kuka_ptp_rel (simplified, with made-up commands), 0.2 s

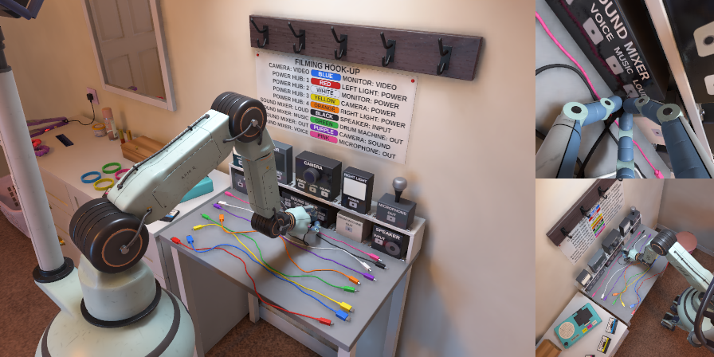R joints 7 58 112 -6 -55 60, 631 -62 49, 88 -3 -48, 22 -86 45, 6, tips 0 -13 146, 6 3 144, -11 8 147. Torso joints 318. Base. Camera -289 -666 863, 65 56 -51, 64 -77 -4

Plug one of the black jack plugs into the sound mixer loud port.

PTP_REL {A1 0.14, A2 0.57, A3 -0.56, A4 -0.56, A5 -0.85, A6 -0.11}
GRIP(0.0)
